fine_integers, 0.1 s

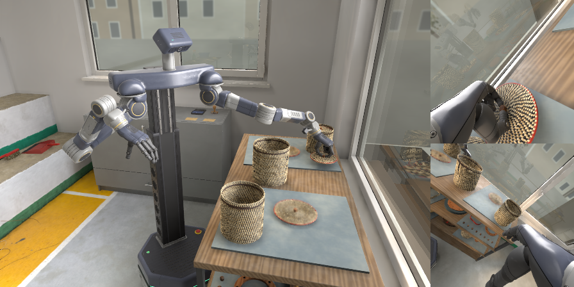R 360 -277 262, 2 2 -100, 71 70 3, 96, tips 15 -12 123, 21 106 124, 4 106 125, -13 107 122, -28 104 102. L 457 711 42, 6 2 -100, -91 -40 -6, 2, tips 18 -34 106, 18 -57 108, 7 -44 68, -10 -40 61, -21 -40 55. Base. Camera 1390 -577 752, -78 48 -39, 53 85 -1
36036,-27703,26212,12028,28913,467,9600,1495,-1206,12306,2110,10566,12424,396,10633,12532,-1254,10669,12162,-2814,10436,10223,45678,71087,4156,-25902,16877,-566,178,1770,-3369,10621,1836,-5714,10819,682,-4380,6808,-955,-4026,6066,-2085,-3971,5486,0,0,0

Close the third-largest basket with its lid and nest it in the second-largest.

36019,-27734,26215,12027,28913,474,9600,1492,-1200,12307,2112,10562,12425,393,10631,12533,-1256,10666,12164,-2815,10434,10224,45725,71077,9143,-26646,15645,-515,33,1770,-3768,10420,1937,-5163,10520,681,-4380,6588,-956,-4078,5790,-2084,-4027,5281,-3,1,1
